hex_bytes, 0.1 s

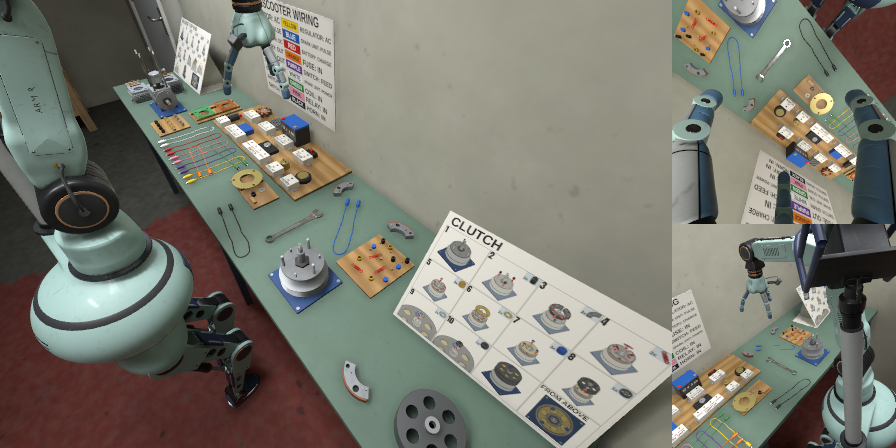R -181 308 751, 0 100 0, -76 0 65, 142, tips 0 -82 147, 71 41 147, -71 41 147. Base. Camera 736, -1 73 68, 100 2 0

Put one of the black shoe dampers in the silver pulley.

8008008008008008000008008008008008008008008008008AE799762
